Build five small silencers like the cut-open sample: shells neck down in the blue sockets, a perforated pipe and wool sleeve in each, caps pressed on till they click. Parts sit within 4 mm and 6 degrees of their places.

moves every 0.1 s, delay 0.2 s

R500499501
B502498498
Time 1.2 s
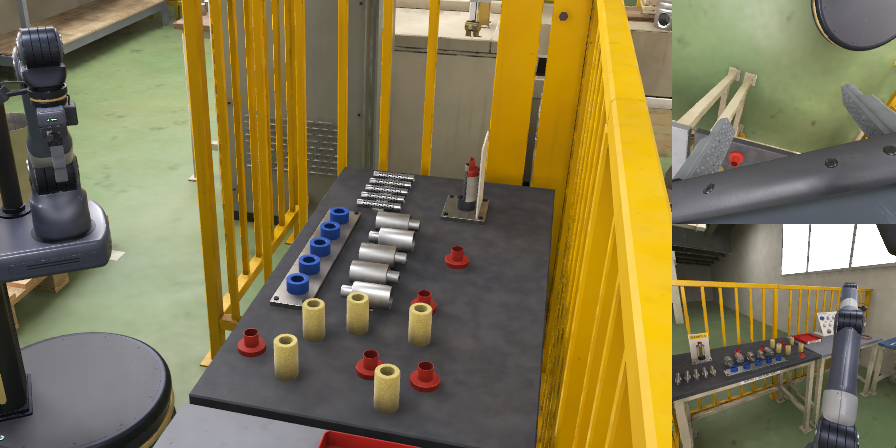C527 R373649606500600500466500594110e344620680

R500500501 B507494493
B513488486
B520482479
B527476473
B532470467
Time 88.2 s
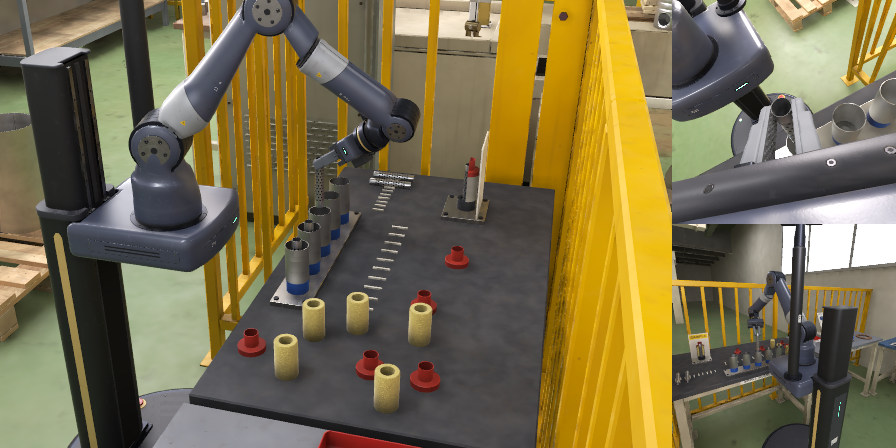C527 R496668658430557542551500586018e474579638

hold
hold
R498499500
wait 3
R499505499
R499512499
R499524499
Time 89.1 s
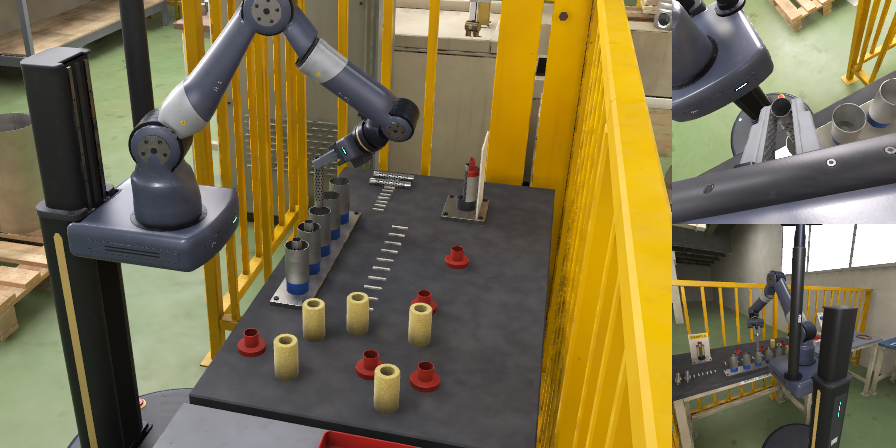C527 R496668658430558542551500586018e474579638

R499534500
R500536500
R500533499500500499500
R499525499
R499516499
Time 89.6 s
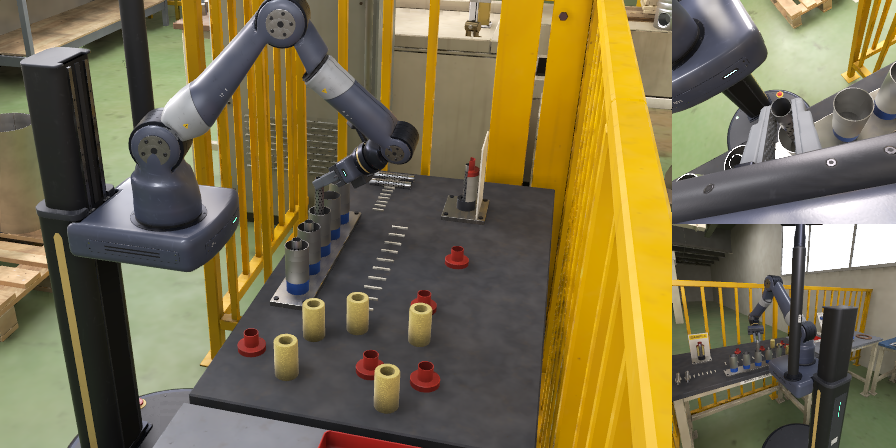C527 R496683658429557542551500586018e483588637

R499511500
R499510500
R499510500
R499510499
hold
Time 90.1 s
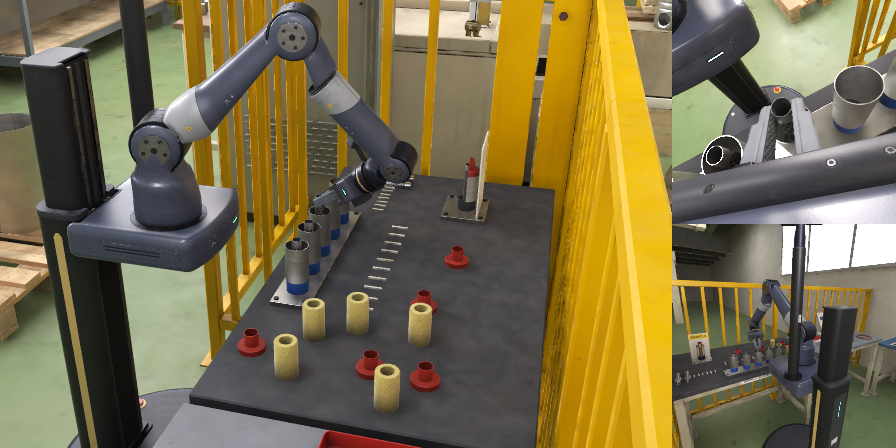C527 R496692658430558542551500586018e486592637

hold
R499499500
hold
R499500500500500500510
R499500499500500500507
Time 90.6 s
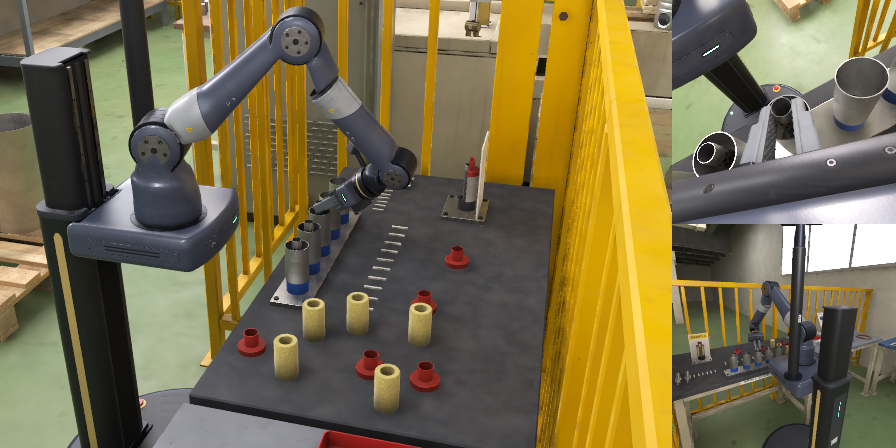C527 R496694658430558542551500586018e487593637

R499499499
hold
R499498500
R499493500
R499486501
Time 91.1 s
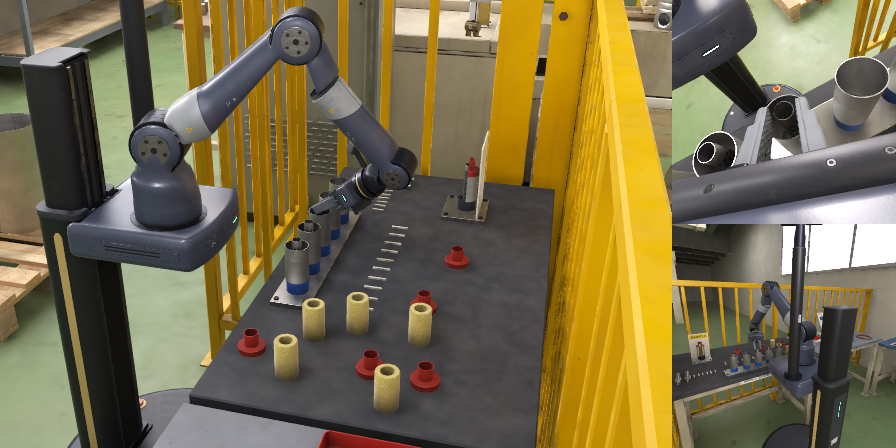C527 R496694658430558542551500586025e487593637

R500474504499500498500
R502465510498499496500
R505467521496498492500
R509475532493497487511
R511486538492497485500
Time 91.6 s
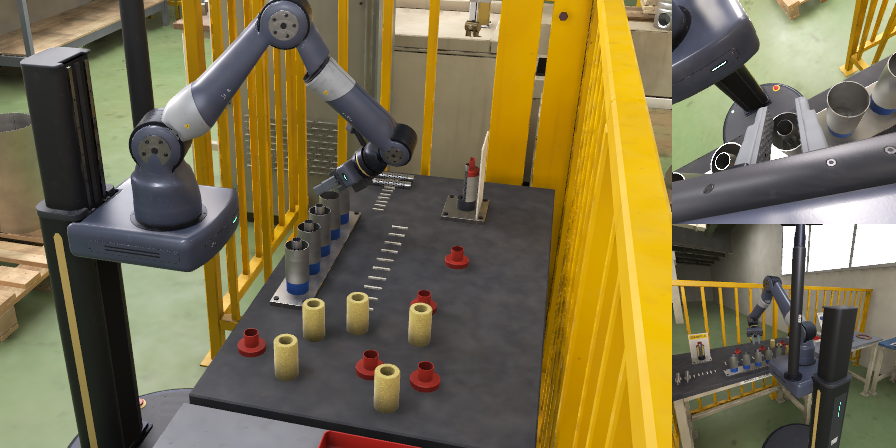C527 R498681663433564539550499587025e478583641

R512497540492497484500
R513505541492497484500
R513509541492498483500
R514513541492498482500
R514516541493497482500
